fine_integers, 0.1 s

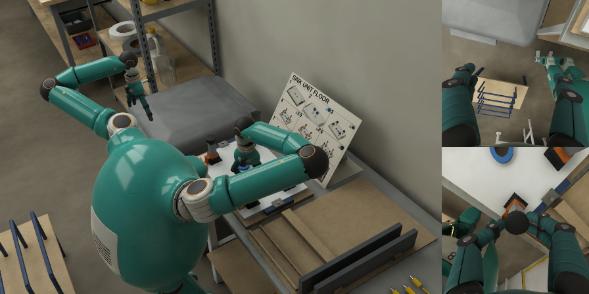R 304 -116 1010, 0 1 -100, 53 -85 0, 32, tips 0 -24 145, 12 25 146, -12 26 146. L 221 454 1075, 0 0 -100, 0 -100 0, 126, tips 0 75 145, 12 -74 147, -12 -74 147. Base. Camera -443 -1043 2158, 44 63 -64, 77 -63 -9
30426,-11609,101044,-30180,-8582,-67,3198,0,-2372,14471,1152,2516,14624,-1151,2556,14622,22074,45388,107525,31410,-1,-11,12610,0,7511,14546,1151,-7407,14654,-1152,-7407,14654,0,0,0

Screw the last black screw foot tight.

30497,-11622,101051,-31363,-1026,-84,1712,0,-71,13571,1151,613,14022,-1152,605,14022,22080,45390,107525,31410,-1,-10,12610,0,7515,14544,1152,-7408,14653,-1152,-7408,14653,7,7,1
